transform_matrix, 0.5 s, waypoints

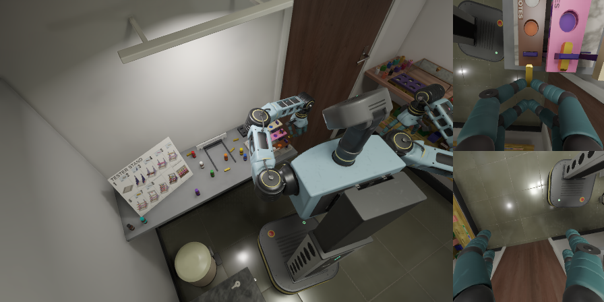R 193 -453 214, 0 0 -100, 2 100 0, 112, tips 19 -66 131, 19 66 131, -19 66 131, -19 -66 131. L 440 -100 91, -1 3 -100, 97 24 0, 4, tips 18 10 130, 19 -10 130, -19 -5 128, -19 5 129. Base. Camera -241 421 1061, 58 -11 -81, -29 -95 -8
right matrix: -1.000 0.016 0.002 0.193 0.016 1.000 0.004 -0.453 -0.002 0.004 -1.000 0.214; gripper: 0.112; thumb: 0.019 -0.066 0.131; index: 0.019 0.066 0.131; middle: -0.019 0.066 0.131; ring: -0.019 -0.066 0.131
left matrix: -0.244 0.970 -0.010 0.440 0.969 0.244 0.032 -0.100 0.033 -0.002 -0.999 0.091; gripper: 0.004; thumb: 0.018 0.010 0.130; index: 0.019 -0.010 0.130; middle: -0.019 -0.005 0.128; ring: -0.019 0.005 0.129
base: 0.000 0.000 0.000

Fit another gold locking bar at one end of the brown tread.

left matrix: -0.223 0.975 -0.002 0.442 0.974 0.223 0.024 -0.101 0.024 0.004 -1.000 0.078; gripper: 0.000; thumb: 0.018 -0.003 0.124; index: 0.019 0.011 0.119; middle: -0.019 0.010 0.120; ring: -0.019 -0.010 0.121
